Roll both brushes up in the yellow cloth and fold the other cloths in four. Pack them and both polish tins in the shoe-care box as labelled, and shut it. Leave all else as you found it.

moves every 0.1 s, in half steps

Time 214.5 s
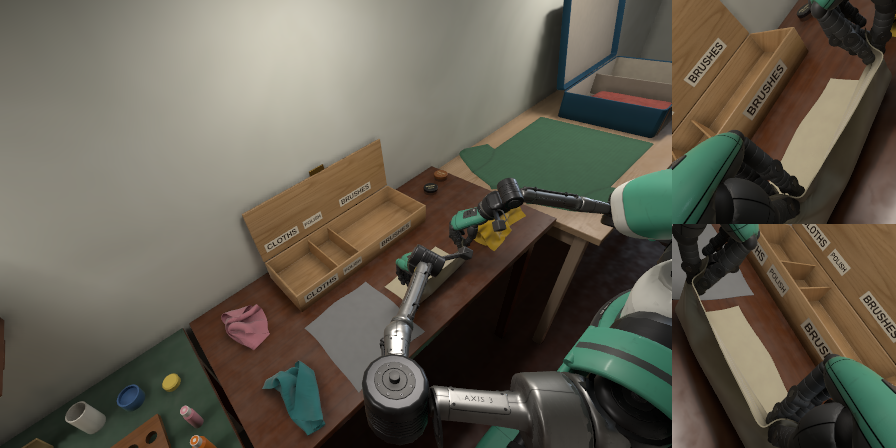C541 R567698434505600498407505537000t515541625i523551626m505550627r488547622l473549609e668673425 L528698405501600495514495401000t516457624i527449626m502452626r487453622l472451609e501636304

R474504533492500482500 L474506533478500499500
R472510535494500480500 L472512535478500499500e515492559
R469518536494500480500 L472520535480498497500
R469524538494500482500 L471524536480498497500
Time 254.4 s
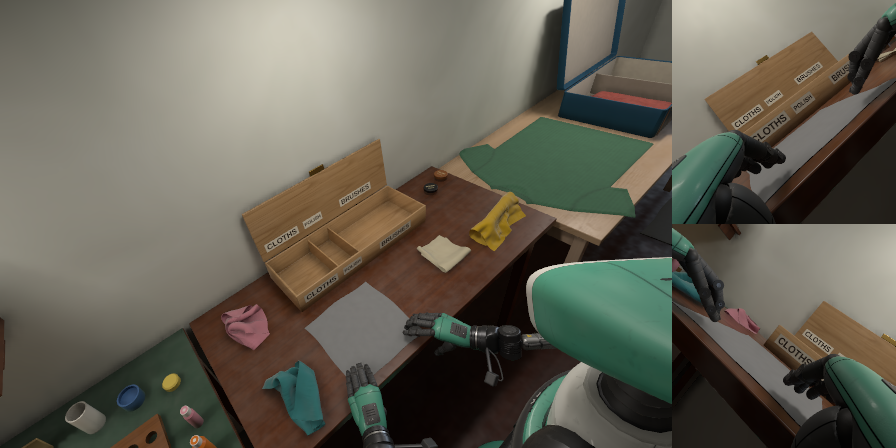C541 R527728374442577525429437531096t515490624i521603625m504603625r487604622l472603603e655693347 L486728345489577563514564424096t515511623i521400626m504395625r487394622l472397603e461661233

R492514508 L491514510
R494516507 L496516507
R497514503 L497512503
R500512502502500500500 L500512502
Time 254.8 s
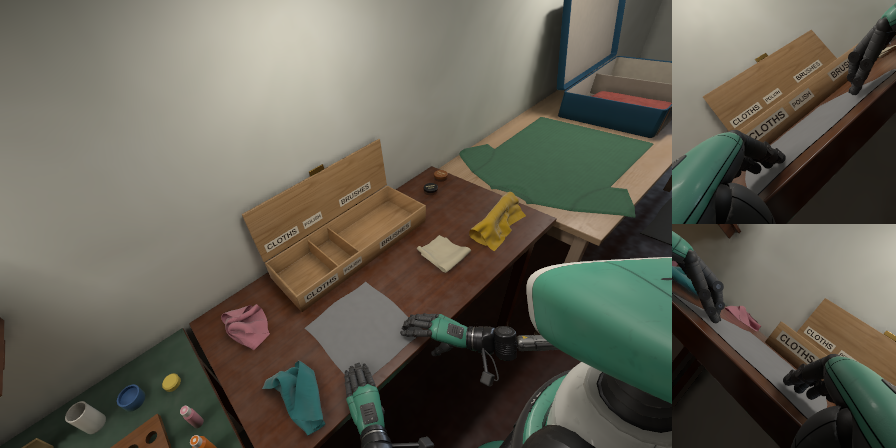C541 R525731376441577525430436531096t515490624i521603625m504603625r487604622l472603603e653695345 L485731347489577563514564425096t515511623i521399626m504395625r487394622l472397603e461662236

R502508498 L500508498i500496499
R503504497 L503506497i500496499
R505500495 L505504495
R509500496 L510502494m501501500
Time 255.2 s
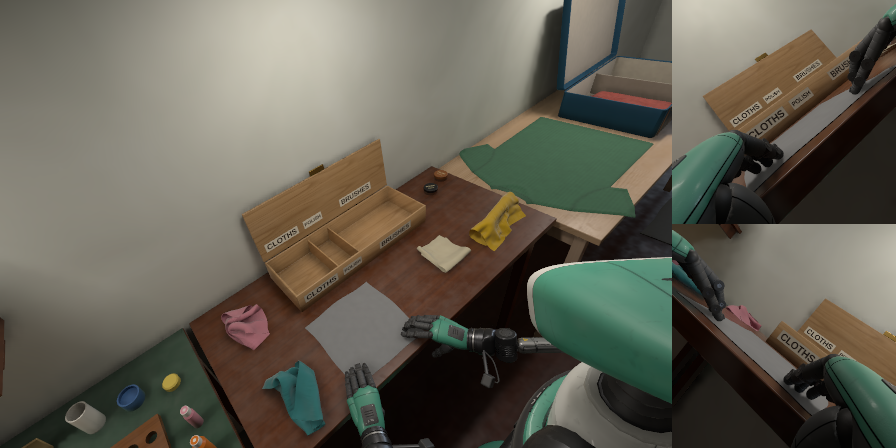C541 R526732375441577526430436530096t515490624i521604625m504604625r487604622l472603603e653696343 L485732346489577563514564425096t515511623i521394624m503393625r487394622l472397603e462663236

R513500495 L516500493
R517500496 L520500494i500501501m501503501
R522500495 L522500495500500500500
R526500496 L524500495m500504501
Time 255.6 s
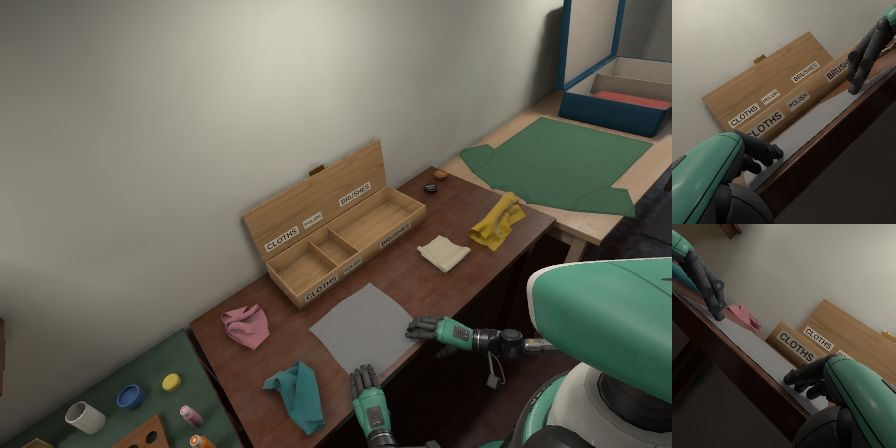C541 R529732374441577526430436530096t515490624i521604625m504604625r487604622l472603603e656694340 L489732345489577563514564425096t515511623i521394624m504393625r487394622l472397603e462664236

R528502496 L526500494
R528502496 L528502494i500501500
R528502496 L528502496
R525500498 L528502496m500504500
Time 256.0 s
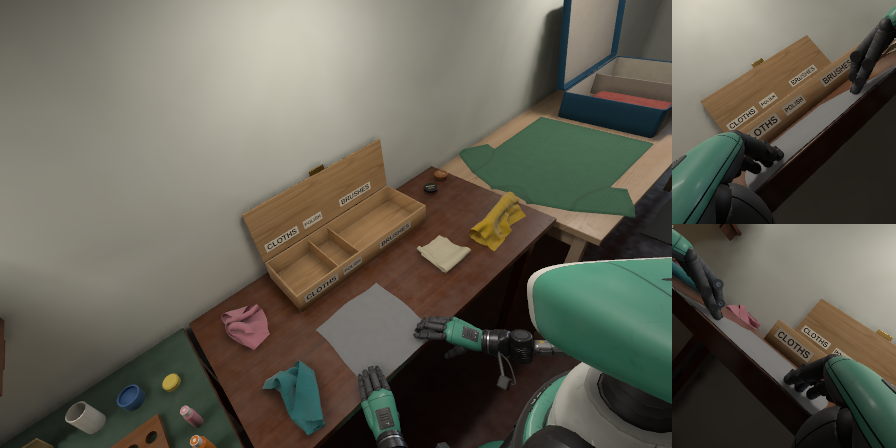C541 R535732373441576526430436530096t515490624i521604625m504605625r487604622l472603603e660692335 L494731344488576564514565425096t515511623i521396625m504394625r487394622l472397603e463665236

R525500498 L528502496
R523500497m501498501 L526502496i501499500
R519502496 L521502497m501502501
R515502497 L517502498
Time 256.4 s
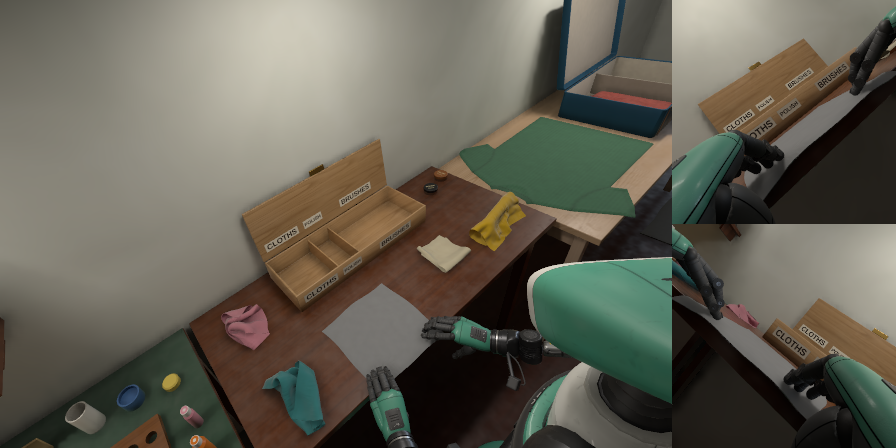C541 R540732373441576526430436530096t515490624i521604625m504605625r487604622l472603603e663690331 L499731343489576564514565425096t515511623i521395625m504395625r487394622l472397603e463667237

Ri500498500m500497500 L511502498
R504500501
L500502500
Ri500499501m499497500
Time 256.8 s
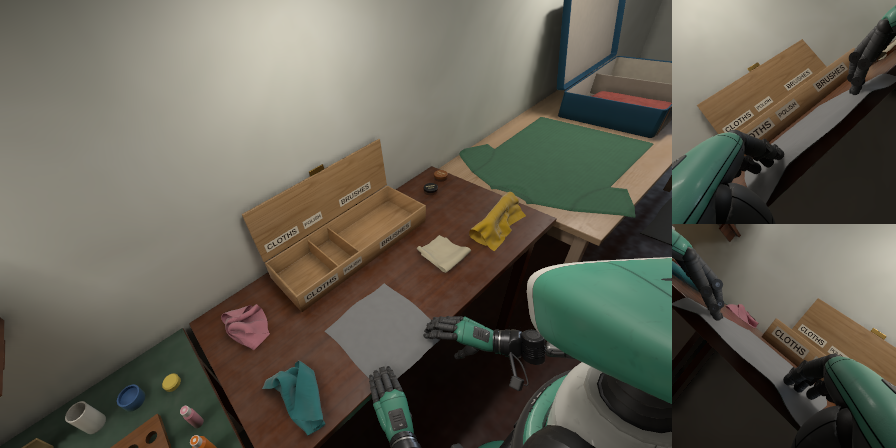C541 R541732373441576526430435530096t515490624i521603625m505604625r487604622l472603603e664690330 L500732343489576564514565425096t515511623i521395624m504394625r487394622l472397603e463668237

R500502500
hold
Rt500502501i500498501m500497501 Lt500497502i500503501m500507501r500503500l500502501
R495498503i500497501r501498500l500499501 L501498506t500497501
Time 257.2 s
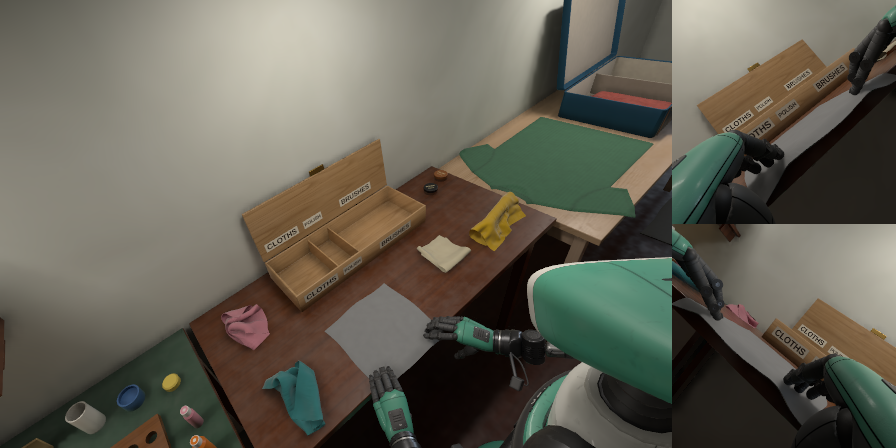C541 R541732372441576526430435530096t515490624i521604625m504604625r487604622l472603603e664690329 L500732343489576564514565425096t515511623i521395624m504394625r487394622l472397603e463668237

R489492504i500498501r501500500l500499500 L501492515t500497501i500502500m500504500r501500500l500499500
R484488507t500503500i500496500m500495500r500496500l500497502 L499486522t500495501i500505501m499500500r500504500l500501500e494498517
R479484510t500503500i500498500r500496500l500499501 L496484528t500495502i500502501m500501500r500505500l501504502
R480486514i500500499l500500501 L491484529t500490502i499504501m500502500r500506500
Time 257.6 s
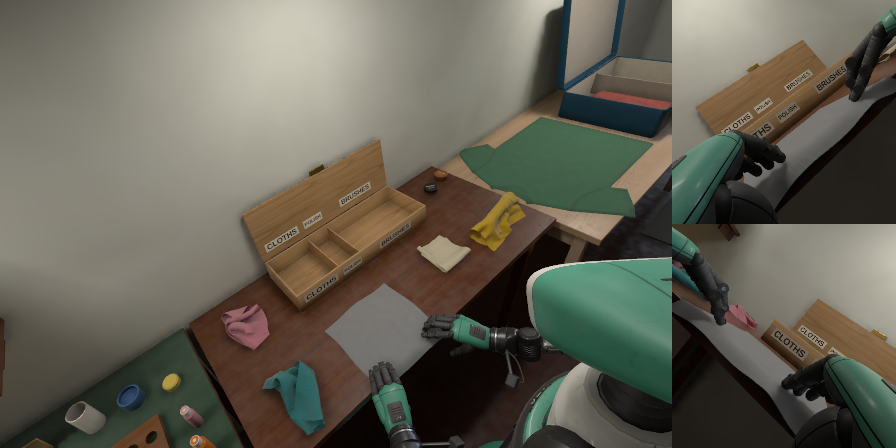C541 R538730374441577526430436530088t515495625i521596627m504599625r487600622l472600604e663690336 L500729347489577563514564425092t515506625i521400626m504397625r487400622l472401605e463668240

R482490516t500502500m500499500r500498500l500498501e490498543 L490490524t500498500i500503500m500505500r500502500
R482496516i500504498m500499500 L487494522r500501500
R481498518i500507498m500499500r500498500 L486496524t500501500m500501500r500501500l499499500
R481498518t500506501i500505499m500498500r500499500l500499501 L484498523t500491501i500504501m500503500
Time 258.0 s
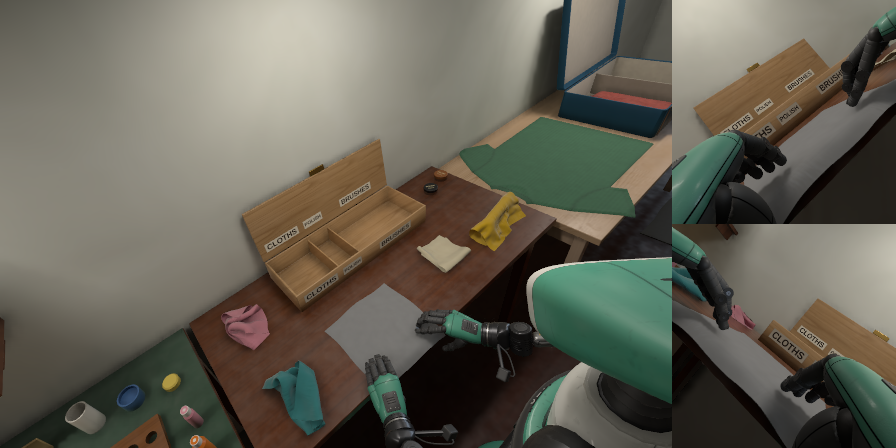C541 R534729377441577526430436530085t515496625i521596627m504598625r488598622l472599605e661690343 L498728352489577563514564425086t515503625i521403626m504401625r487402622l473403606e462668242

R484496517t500501500i500506498r500499500l500501500 L487500520t500499500i499500500m500501500r500502500l499500500
R487496513i500501499r500499500l500498501 L491498514t500496500i500503500m500502500r500501500
R490498510t500499499i500498499m500499500r500498500 L493498511t500506498i500499499m500502500r500501500
R495496505t500501500i500496500m500497500r500497500l500497501 L494496507t500504499i500498500m500501500r500504500l500503501
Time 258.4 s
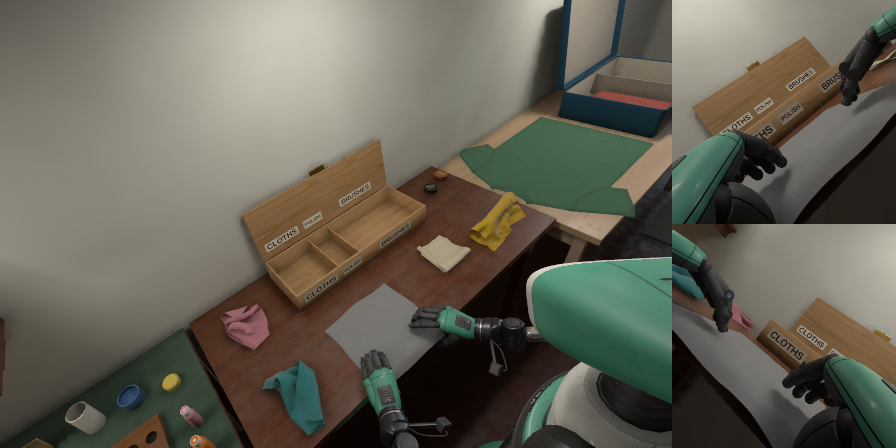C541 R531729380441577526430436530085t515498625i521600626m504596625r488597622l472598606e658691347 L496728355489577563514564425079t515498626i521405626m504403625r487403622l472403606e462668244

Rt500502500i500496500r500497500l500497501 L498496502t500496500i500502500m500503500r500505500l501504502
R502494498t500505500i500495500m500495500r500495500 L498494498t500499500i500502500r500502500l500499500
R504494499m500496500l500497501 L499494496t500497500i500503500m500505500r500503500l500502501
R504494499t500504500i500496500m500495500r500495500l501495502 L499494496t500499499i500503499m500505500r500505500l500503501
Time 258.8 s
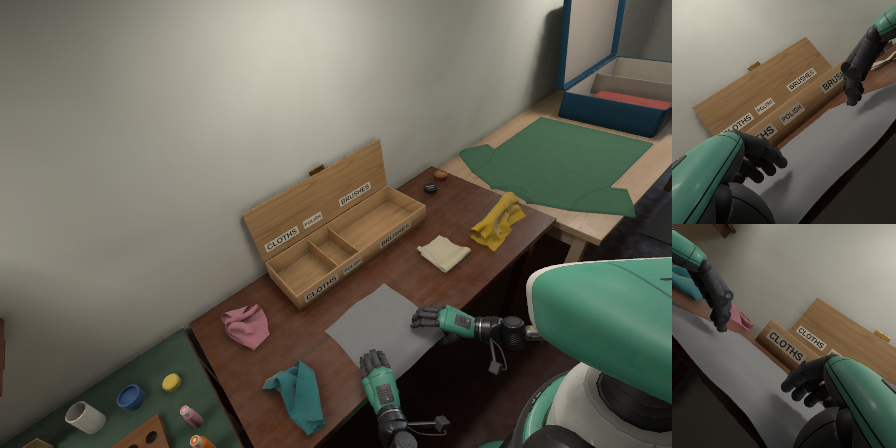C541 R531728380441577526430436530074t515503625i521593626m504591625r488592622l472594607e658690348 L495727355489577563514564425077t515499625i521406626m504407625r488407622l472405607e462667243

R504494501t500504500i500496500m500496500r500496500 L501494496t500497500i500504500m500505500l500504502
R504494501t500504500i500496500m500495500r500495500l500495501 L501494496t500497500m500505500r500505500l500505501
R504494499t500504500i500495500m500495500r500495500l500496501 L499494496t500495500i500505500m500505500r500504500l500504500
R504494499t500504500i500496500m500495500r500495500l500495500 L499494496t500492500m500505500r500505500l500505500
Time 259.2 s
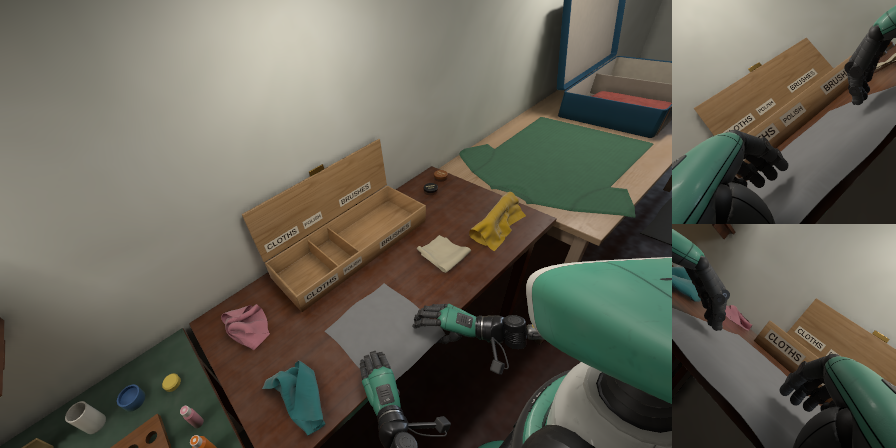C541 R532727380441577526430436530066t515506624i521589625m504587625r488587622l473588609e659689348 L495726354489577563514564425070t515496625i521410626m504412625r488413622l472412609e461667242

R504494499t500504500i500495500m500495500r500496500l500496500 L501494494t500497500i500504500m500505500r500505500l500504500
R504496499t500504500i501496500m500495500r500495500l500495500 L501496494t500502500i500505500m500505500r500505500l500505500
R505496497t500504500i501495500m500495500r500496500l500496500 L501496494i500505500m500505500r500504500
R505496497t500504500i500495500m500495500r500495500l500495500 L501496496i500504500m500505500r500505500l500505500
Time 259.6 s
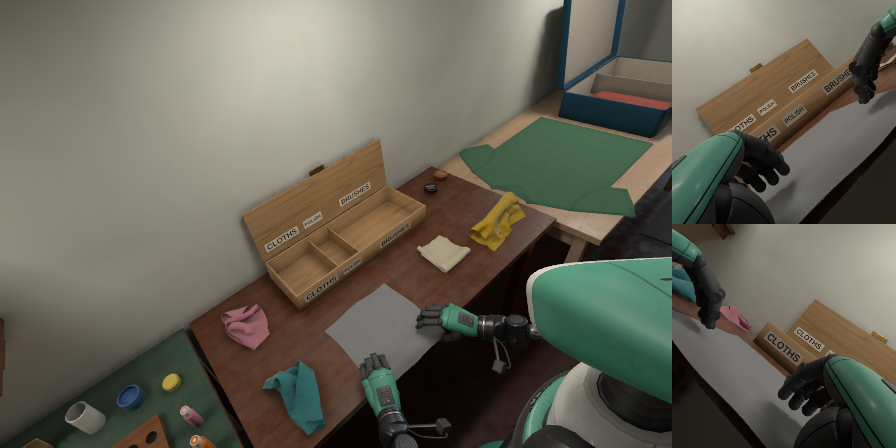C541 R533726380441577526430436530055t515511625i521583626m504580625r488580622l473582609e660688348 L495725353489577563514564425061t516494625i521417625m504419626r488420622l472418609e461666241

R505494497t500505500i500495500m500496500r500496500 L501494494i500505500m500505500r500504500
R507494497i500495500m500495500r500495500l500495500 L501494494i500505500m500505500r500505500l500505500
R507496497t500505500i500495500m500496500r500495500 L501496494i500505500m500505500r500504500l500504500
R505496497t500504500i500495500m500495500r500495500l500495500 L501496494i500505500m500505500r500505500l500505500
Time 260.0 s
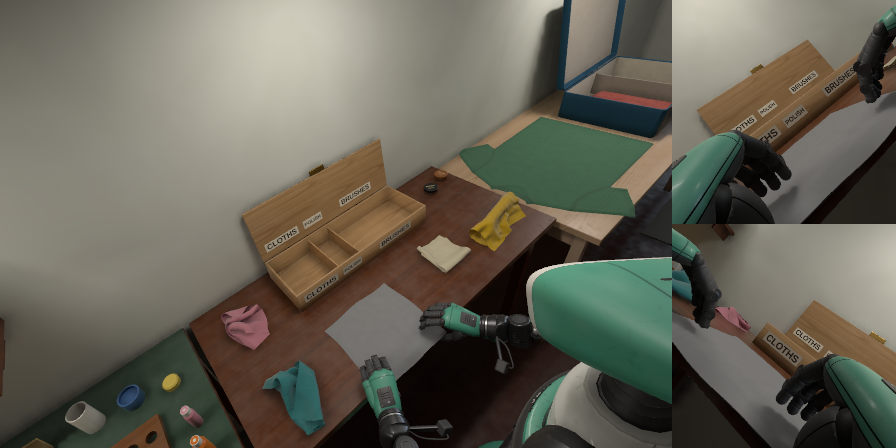C541 R534725379441577526430436530044t515516625i521576626m504574625r488575622l473576609e662687348 L496724352489577563514564425056t516495625i521423626m504425626r488425622l472424609e461665240

R505496497t500505500i500495500m500496500r500496500l500496500 L501496494i500505500m500505500r500504500l500504500
R505496497t500504500i500494500m500495500r500495500l500495500 L501496494i500505500m500505500r500505500l500505500
R504496499t499505500i500495500 L501496494i500505500m500504500r500504500
R504496499t499505500i500494500m500495500r500495500l500496500 L501496496i500505500m500505500r500505500l500504500
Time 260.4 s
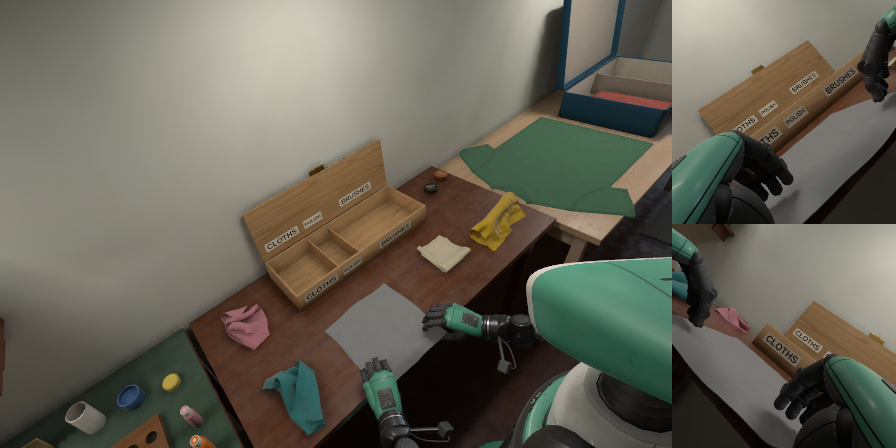C541 R535724379441577526430436530032t515521625i521570626m504568625r488569622l472571609e662687347 L496723351489577563514564425050t516495625i521429626m504431626r488431622l472429609e461665239

R505496497t500505500i500495500l500496500 L501496496i500505500r500504500l500504500
R505496497t500505500i500494500m500495500r500495500l500495500 L501496496i500506500m500505500r500505500l500505500
R505494497t500505500l500496500 L501494494t499498500i500501500m500501500r500504500l500505500
R504494499t500505500i500495500m500495500r500495500l500495500 Lt500491500i500503499m500502499r500505500l500505500
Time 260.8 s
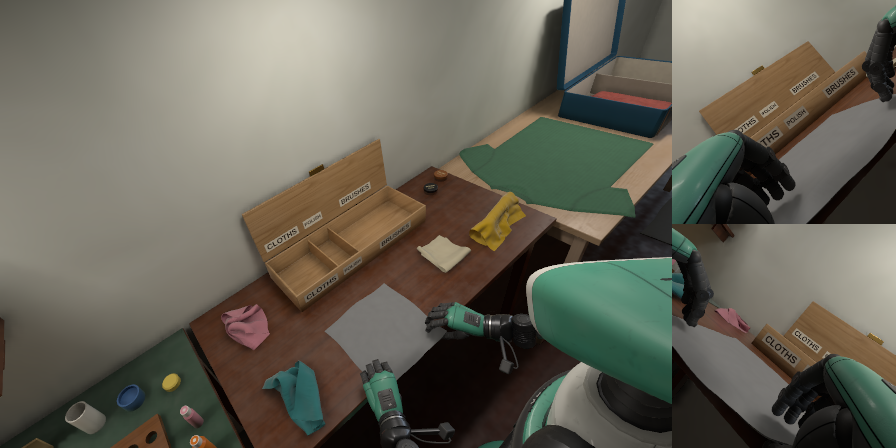C541 R536723379441577526430436530022t515527625i521564626m504564625r488565622l472566609e664686347 L496722350489577563514564425045t516495625i521435626m504436626r488436622l472434609e461664238

R504494499t500505500i500496500m500496500r500496500l500496500 L501496496t500496500i500503500m500503500r500503500l500502500
R504496499t500505500i500495500m500495500r500495500l500495500 L501496496t500493500i500505500m500505500r500505500l500504500
R505496497t500505500i500496500m500496500r500496500 L501494494t500491499r500504500l501504500
Rt500505500i500494500m500495500r500495500l500495500 L501494494t500491500i500505500m500505500r500505500l501505500
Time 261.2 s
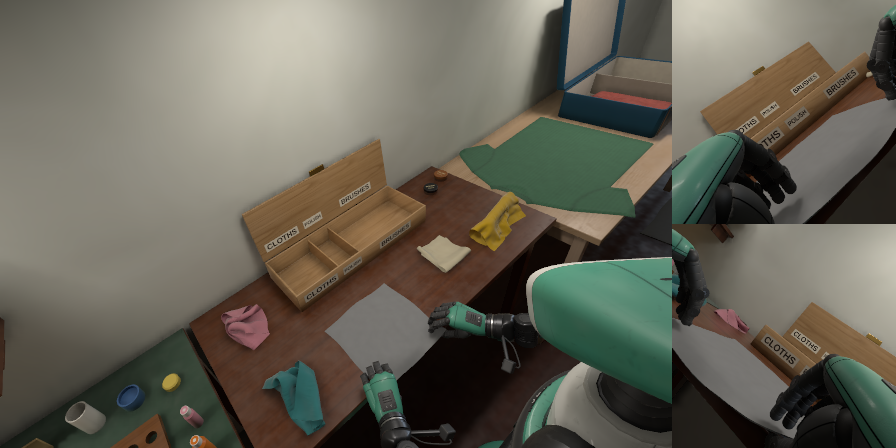C541 R537722378441577526430436530009t515533625i521558626m504558626r488558622l472560609e664685347 L496721349489577563514564425032t515486625i521439625m504440625r488442622l472439609e461664237

R502496498t500505500i500494500m500494500r500495500l500495500 Lt500491500i500505500m500505500r500505500l500505500
Rt500505500i500494500m500494500r500495500l500495500 L500498498t500492500i500505500m500505500r500505500l500505500
Rt500506500i500493499m500494500r500494500l501494500 Lt500492500i500506500m500505500r500506500l500505500
Rt500506499i500494498m500494499r500494500l501495500 Lt500492500i500506500m500505500r500506500l500505500
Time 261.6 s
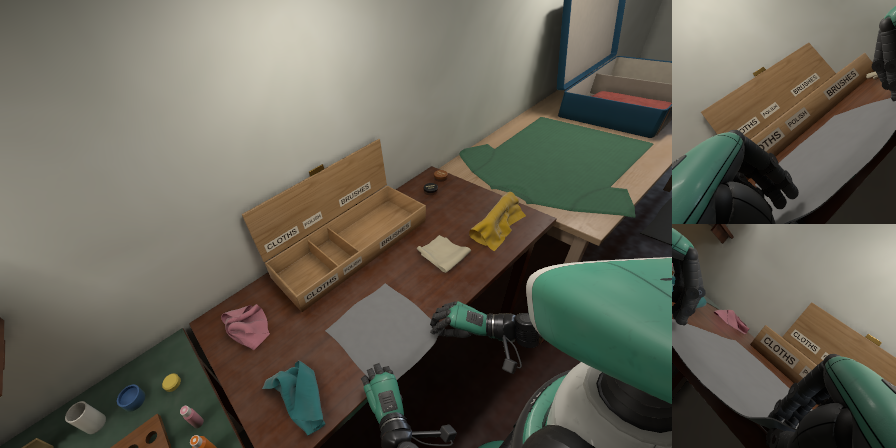C541 R537722378441577526430436530000t515537625i521553626m504552626r488553622l472555609e665684347 L496721349489577563514564425017t515477625i521444626m504445626r488447622l472445609e461663237

Rt500508499r500494500l501495500 Lt500493500i500506500m500505500r500506500l500505500
R500498498t500510497i499494498m500497498 Lt499493500i500506499m500506500l500504500
Rt501518494i498490497m500495497l500498500 Lt499493500i500505499
Rt502525489i498485494m501492495 Lt500493500
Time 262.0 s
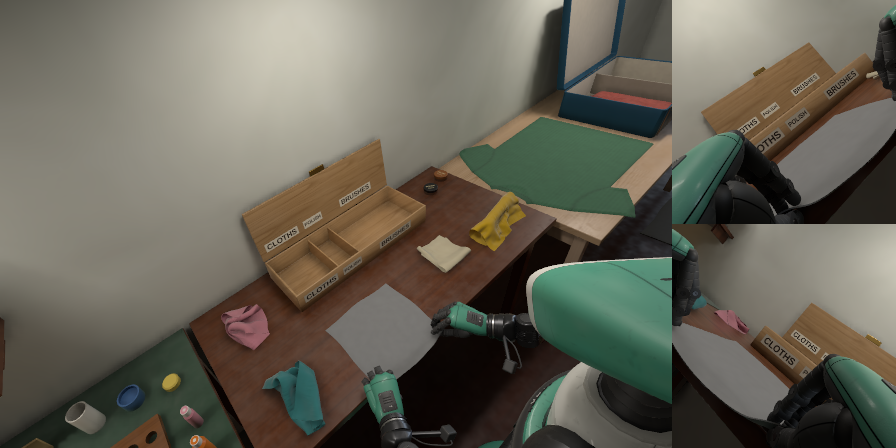C541 R537722378441577526430436530000t515538626i521552626m504551627r488547622l473550609e665684347 L496721349489577563514564425002t515468625i521451625m504452626r488453622l472450609e461663237

Rt503526489 Lt500493500
Lt500492499
Rm500492496 Lt500491499
Rt502524490 L498498500t500491499
